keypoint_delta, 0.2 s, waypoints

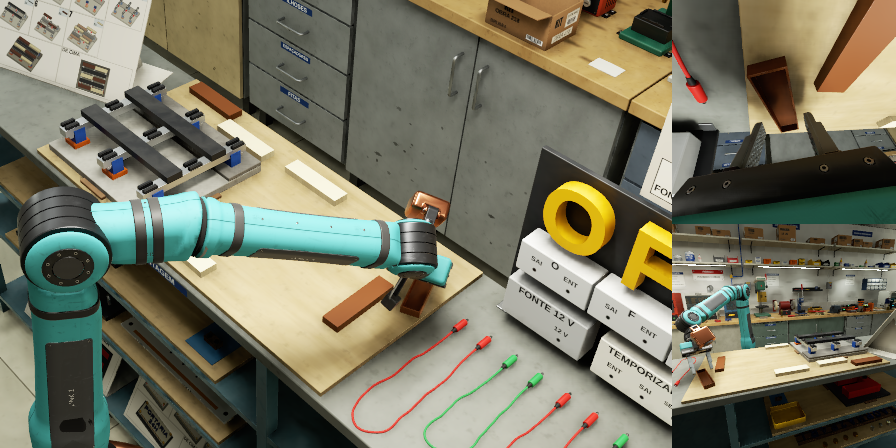R 227 1202 1230, 23 81 55, -92 0 38, 54. Camera 2119, 3 66 75, 100 -5 0

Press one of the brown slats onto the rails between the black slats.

R504527510
